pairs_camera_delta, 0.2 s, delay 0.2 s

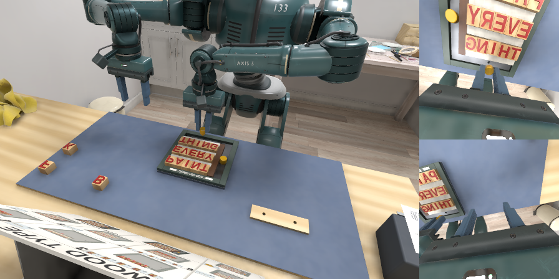R -215 -119 653, -5 78 62, -96 -22 19, 60. L -20 -38 693, -4 79 61, -96 -21 20, 19. Base. Camera 1248, 5 -79 -61

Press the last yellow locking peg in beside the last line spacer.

R: position x=+0 y=+0 z=+0 | L: position x=+0 y=+6 z=+5 rotation rx=+0.0 ry=+0.0 rz=+0.0 grip=-9 | base forward=+0 left=+0 turn_left=+0.0
